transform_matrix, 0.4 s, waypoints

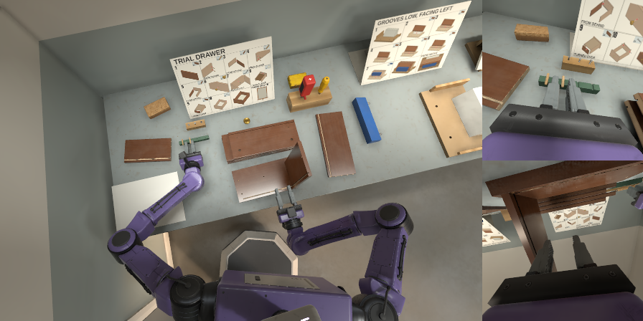R 427 -36 936, 95 31 -7, -31 95 0, 40. L 614 381 864, 87 27 -43, 29 -96 0, 18. Base. Camera 274 109 2008, 24 3 -97, 7 -100 -1
right matrix: -0.072 -0.311 0.948 0.427 -0.020 0.950 0.311 -0.036 -0.997 0.003 -0.075 0.936; gripper: 0.040
left matrix: 0.408 0.292 0.865 0.614 0.121 -0.956 0.266 0.381 0.905 -0.004 -0.426 0.864; gripper: 0.018
base: 0.000 0.000 0.000

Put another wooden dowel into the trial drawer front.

right matrix: -0.075 -0.312 0.947 0.428 -0.022 0.950 0.311 -0.035 -0.997 0.003 -0.078 0.935
left matrix: 0.408 0.293 0.865 0.620 0.122 -0.956 0.266 0.380 0.905 -0.003 -0.426 0.855
